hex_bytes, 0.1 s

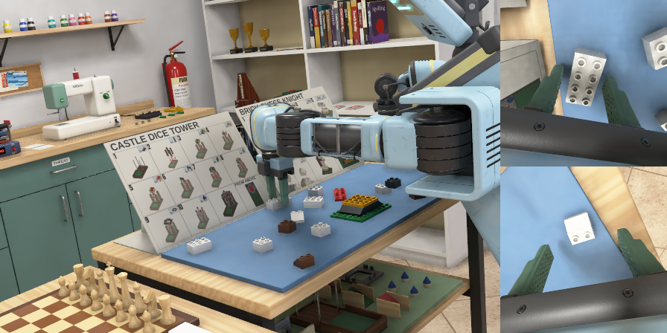R 387 446 1854, 0 100 1, 90 0 43, 78. L 19 475 1589, -1 100 0, 52 0 -85, 48. Base. Camera 1328, -3 23 97, 99 12 0

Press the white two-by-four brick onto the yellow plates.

8008008008008008004B4800800800800800800910800800800
